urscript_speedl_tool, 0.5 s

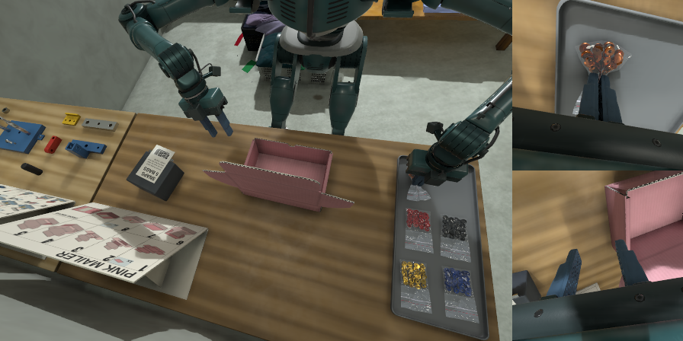R -187 556 387, 23 93 -29, 93 -30 -22, 44. L 339 682 255, 1 100 -1, 96 -1 -29, 2. Base. Camera 702, -14 90 42, 99 16 0

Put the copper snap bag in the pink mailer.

speedl(in_tool([0.001, -0.001, 0.000, 0.00, 0.00, 0.00]), a=5) # right
rq_move(152) # right
speedl(in_tool([-0.011, -0.048, -0.190, 0.01, -0.02, 0.00]), a=5) # left
rq_move(251) # left
set_base([0.000, 0.000, 0.000])
